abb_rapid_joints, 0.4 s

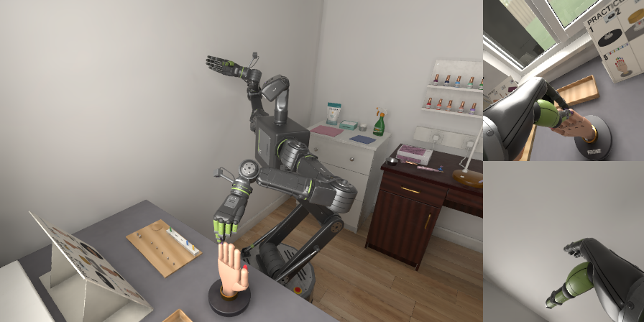R joints 28 112 51 137 -114 81 -19, 273 -279 673, 88 39 27, 37 -92 14, 96, tips 15 -12 123, 21 106 124, 4 106 125, -13 107 122, -28 104 102. L joints 107 93 -94 120 -131 85 -108, 416 518 230, 17 14 -98, -66 -72 -21, 0, tips 15 -39 124, 16 -53 125, 6 -45 63, -10 -42 56, -22 -42 51. Torso joints 357. Base. Camera 535 1161 789, -25 -87 -42, -96 27 1
T_ROB_R: MoveAbsJ [28.5,111.8,50.9,137.0,-113.9,80.9,-18.6], vmax, fine, tool0;
T_ROB_R: g_MoveTo 96.0;
T_ROB_R: Set_thumb [15.0,-12.0,123.1];
T_ROB_R: Set_index [21.1,105.7,124.2];
T_ROB_R: Set_middle [3.9,106.3,125.3];
T_ROB_R: Set_ring [-12.5,106.7,121.6];
T_ROB_R: Set_little [-28.1,104.4,102.2];
T_ROB_L: MoveAbsJ [107.1,93.3,-93.7,119.7,-130.9,85.5,-108.0], vmax, fine, tool0;
T_ROB_L: g_MoveTo 0.0;
T_ROB_L: Set_thumb [14.9,-39.5,124.1];
T_ROB_L: Set_index [16.5,-52.6,125.3];
T_ROB_L: Set_middle [6.2,-45.1,63.0];
T_ROB_L: Set_ring [-10.4,-42.2,55.9];
T_ROB_L: Set_little [-22.0,-42.2,50.7];
Set_torso [357.3];
Set_base [0.0,0.0,0.0];

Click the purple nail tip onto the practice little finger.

T_ROB_R: MoveAbsJ [28.4,111.9,50.9,136.9,-113.9,80.8,-18.6], vmax, fine, tool0;
T_ROB_L: MoveAbsJ [106.3,93.6,-94.3,119.9,-131.6,84.5,-107.3], vmax, fine, tool0;
T_ROB_L: Set_thumb [16.0,-48.7,121.2];
T_ROB_L: Set_index [17.3,-45.0,122.7];
T_ROB_L: Set_middle [6.2,-45.1,62.9];
T_ROB_L: Set_ring [-10.6,-42.4,55.8];
T_ROB_L: Set_little [-21.6,-42.2,50.5];
Set_base [-0.1,0.1,0.0];
